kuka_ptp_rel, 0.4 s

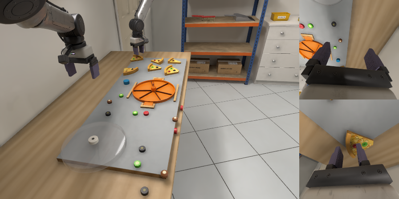R joints 64 56 -124 93 62 -38 -95, 371 -388 66, 0 0 -100, 48 88 0, 39. L joints 64 52 -103 118 58 -69 -18, 375 230 198, 0 0 -100, 100 -3 0, 94. Torso joints 581. Base. Camera -70 800 495, 26 -80 -54, -96 -27 -6

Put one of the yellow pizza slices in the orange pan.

R: PTP_REL {A1 -2.05, A2 -3.26, A3 0.19, A4 -5.38, A5 2.31, A6 2.19, A7 -2.87}
L: PTP_REL {A1 -0.04, A2 -0.02, A3 -0.02, A4 0.04, A5 -0.04, A6 0.00, A7 0.07}
